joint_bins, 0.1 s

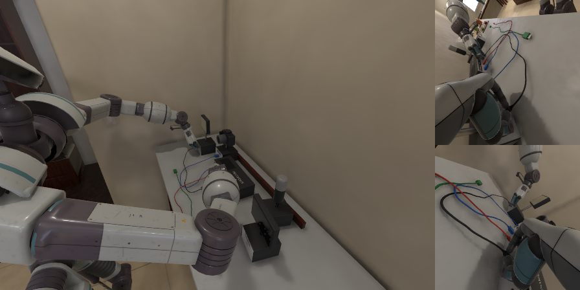R joints 81 18 -101 86 59 -19 -14, 687 219 38, 42 20 -88, -2 98 21, 0, tips 25 43 133, 27 70 135, 9 56 78. L joints 64 74 -74 75 123 -52 -116, 646 610 38, 41 14 -90, -5 99 13, 0, tips 24 -43 133, 27 -70 135, 9 -56 78. Torso joints 557. Base. Camera 362 -608 805, 30 81 -51, 94 -35 -1

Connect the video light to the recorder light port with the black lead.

128 127 127 127 129 129 127 0 128 130 127 128 126 127 128 128 128 128 128 128 127 128 127 128 0 128 127 128 128 129 128 128 128 128 128 128 128 128
